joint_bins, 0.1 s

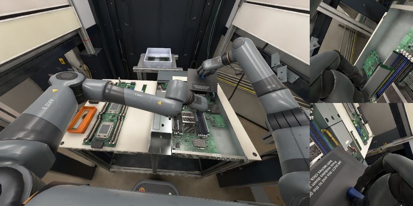R joints 57 48 -25 67 92 -77 -80, 728 -252 162, 43 5 -90, -1 100 5, 9, tips 17 33 123, 25 59 125, 6 59 123, -14 43 56. L joints 79 37 -83 117 49 -41 14, 468 -172 114, 38 -11 -92, 4 99 -10, 0, tips 17 -40 123, 24 -54 125, 6 -54 124, -14 -43 56. Torso joints 643. Base. Camera 129 6 536, 67 6 -74, 8 -100 0

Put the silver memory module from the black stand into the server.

128 128 128 128 128 128 128 0 128 128 128 128 128 128 128 128 128 128 128 128 127 118 126 121 123 127 129 0 128 128 128 128 128 128 128 128 128 128 128 128 128 128 128 128
